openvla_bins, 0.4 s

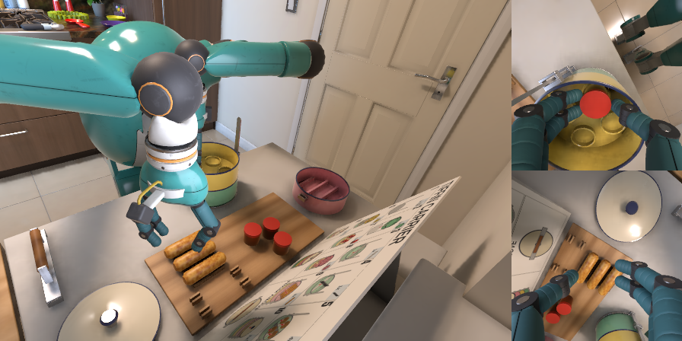R -121 105 416, -12 81 57, -97 -23 12, 45, tips 0 -32 145, 12 31 147, -12 31 146. L -158 -38 682, -12 81 57, -14 -58 80, 34, tips 0 26 146, 12 -26 147, -12 -25 147. Camera 1283, 12 -81 -57

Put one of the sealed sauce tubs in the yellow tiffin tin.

128 128 128 128 128 128 93 128 128 128 128 128 128 128 128 128 132 117 117 128 127 127 80 128 129 128 128 127 128 128 127 128
